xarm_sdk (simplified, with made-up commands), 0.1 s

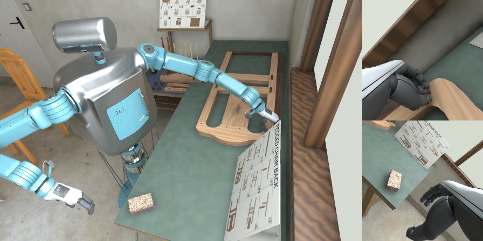R 291 -401 167, 0 0 -100, 91 42 0, 64, tips 15 7 124, 21 86 125, 5 86 125. L 637 432 44, 0 0 -100, -91 -41 0, 11, tips 14 -35 124, 24 -62 125, 6 -59 124. Base. Camera 910 -436 896, -54 53 -65, 77 63 -13
right.set_servo_cartesian([291.3, -401.3, 166.6, -179.8, -0.2, 115.0])
right.set_gripper_position(570)
right.move_thumb(15.3, 6.8, 123.8)
right.move_index(21.1, 86.3, 125.1)
right.move_middle(4.6, 86.0, 124.8)
left.set_servo_cartesian([636.6, 432.4, 44.3, -179.7, 0.0, -65.5])
left.set_gripper_position(99)
left.move_thumb(14.3, -34.6, 123.5)
left.move_index(24.1, -62.2, 125.0)
left.move_middle(6.1, -59.3, 124.5)
base.move(0.0, 0.0, 0.0)

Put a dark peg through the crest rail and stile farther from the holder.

right.set_gripper_position(571)
right.move_thumb(14.7, 6.7, 123.6)
right.move_index(21.1, 86.6, 125.0)
right.move_middle(4.7, 86.6, 124.8)
left.set_servo_cartesian([636.7, 432.6, 44.5, -179.7, 0.0, -65.5])
left.set_gripper_position(190)
left.move_thumb(15.4, -28.5, 123.8)
left.move_index(24.1, -64.8, 125.0)
left.move_middle(6.1, -64.3, 125.5)
base.move(0.0, -0.1, 0.0)
